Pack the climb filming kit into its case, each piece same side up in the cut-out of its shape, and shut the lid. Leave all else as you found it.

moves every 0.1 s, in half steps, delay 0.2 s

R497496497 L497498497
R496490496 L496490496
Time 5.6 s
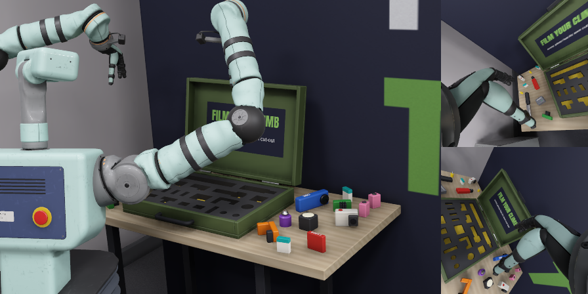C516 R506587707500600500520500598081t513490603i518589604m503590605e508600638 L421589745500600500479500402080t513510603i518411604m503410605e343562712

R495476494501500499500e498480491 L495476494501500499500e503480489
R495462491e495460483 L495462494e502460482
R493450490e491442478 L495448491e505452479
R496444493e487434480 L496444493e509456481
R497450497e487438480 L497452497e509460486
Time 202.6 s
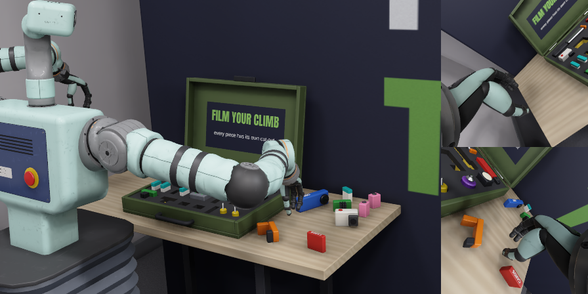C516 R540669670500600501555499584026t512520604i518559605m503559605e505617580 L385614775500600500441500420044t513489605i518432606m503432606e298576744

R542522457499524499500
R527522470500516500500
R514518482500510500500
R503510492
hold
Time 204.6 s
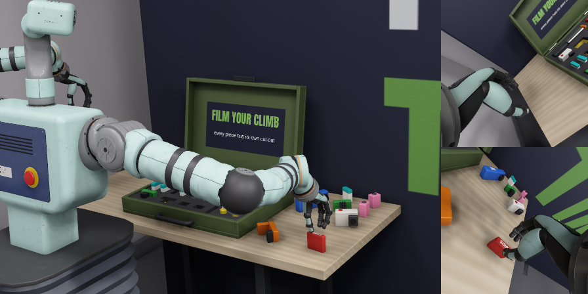C516 R550677660499600500571500570026t512520604i518559605m503559605e503619578 L385614775500600500441500420044t513489605i518432606m503432606e298576744

R499520499m500495500
R499510499t500504500i500495500m500495500
R497500500t500503500i500495500m500495500
Rt500503500i500495500m500495500
Rt500504500i500495500m500495500
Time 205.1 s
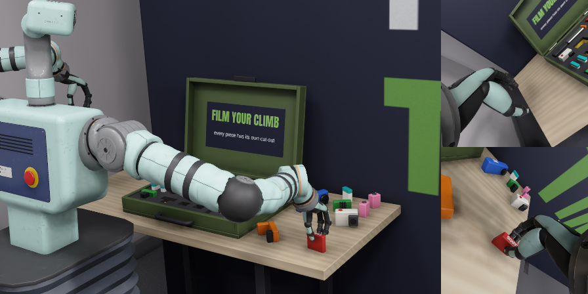C516 R550682660500600500572500569014t513525604i518552605m504552605e502623578 L385614775500600500441500420044t513489605i518432606m503432606e298576744

Rt500499500i500495500m500497500
Rt501504499i500497499m500499499
Rt501510497i500495498m500498498
Rt501516495i499494497m500497498
Rt501514495
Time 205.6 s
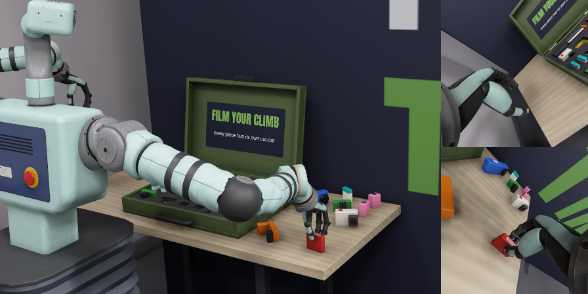C516 R550682660500600500572500569011t513526604i518549605m503549605e502623578 L385614775500600500441500420044t513489605i518432606m503432606e298576744

Ri499492497m500495498
R499492499t501512496i500491497
R499470499
R499442499
R499418499
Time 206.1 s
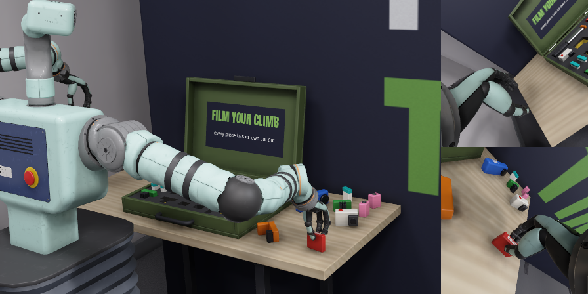C516 R550679660500600500572500569009t513528604i518549605m503550605e502621578 L385614775500600500441500420044t513489605i518432606m503432606e298576744

R497408500
R497426500
R497452500
R499476499
hold
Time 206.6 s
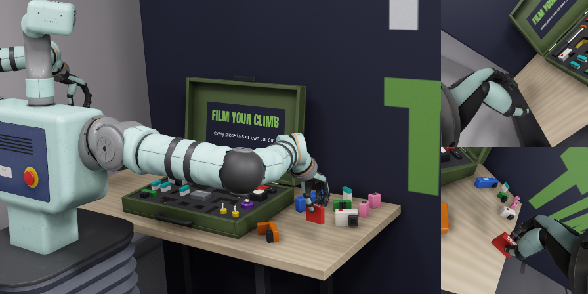C516 R550660660500600500572500569009t513528604i518549605m503550605e504606576 L385614775500600500441500420044t513489605i518432606m503432606e298576744

hold
hold
hold
B500496504
B499486517
B498472535
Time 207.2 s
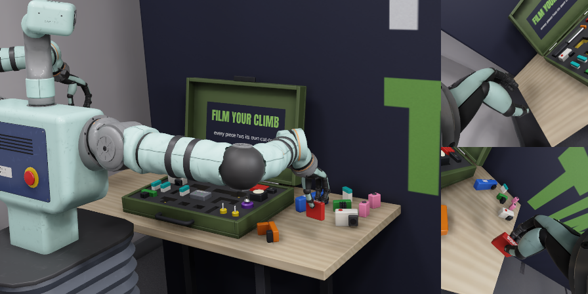C516 R550660660500600500572500569009t513528604i518549605m503550605e505605576 L385614775500600500441500419044t513489605i518432606m503432606e298576743

B497460549
B497452558
B497450561
B498453558
R494494505 B498461548
